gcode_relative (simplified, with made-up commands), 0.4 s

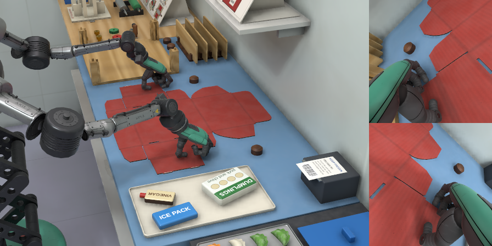R 647 -234 -3, -7 1 -100, 100 0 -7, 22, tips 16 21 106, 17 73 107, 6 44 75, -10 40 66, -21 39 59. L 645 215 -3, -7 0 -100, -100 0 7, 22, tips 16 -22 106, 17 -73 107, 6 -43 74, -10 -40 66, -21 -39 60. Base. Camera 236 -1527 975, 24 81 -53, 96 -29 -1

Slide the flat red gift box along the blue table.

T1 G91 G1 X-34.0 Y3.3 Z0.9 A0.0 B0.0 C0.0 S22.4
T1 M100 (index) -0.9 -0.3 0.6
T2 G91 G1 X-35.0 Y2.4 Z0.7 A0.0 B0.0 C0.0 S22.2
